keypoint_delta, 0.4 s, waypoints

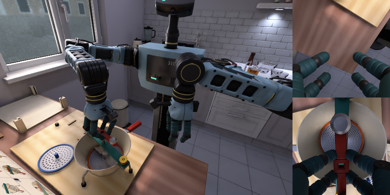R -142 359 360, 0 100 0, -65 0 -76, 9, tips 19 -13 130, 19 13 131, -19 13 130, -19 -13 130. L 110 328 334, 0 100 0, 1 0 100, 34, tips 19 25 131, 19 -25 131, -19 -25 131, -19 25 131. Base. Camera 1422, 2 51 86, 100 -4 0

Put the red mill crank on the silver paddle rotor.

R500506500493501493505501508t500520490i500467479m500470481r500532480 L500500500500500505500500496t501500501i500500500m500500500r500500500 B500500500
